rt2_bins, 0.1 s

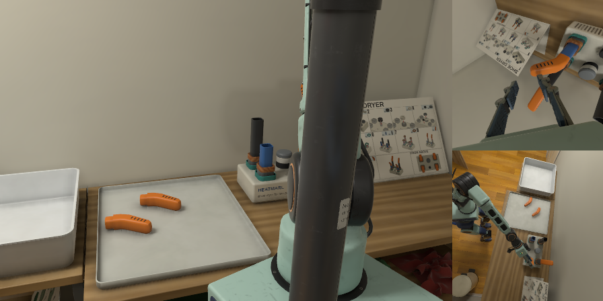R 490 -539 332, 45 -67 -58, 3 67 -75, 51. Base. Camera -317 415 608, 77 -52 -35, -56 -83 1

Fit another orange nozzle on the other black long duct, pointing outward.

0 129 128 128 125 141 132 161 128 128 128
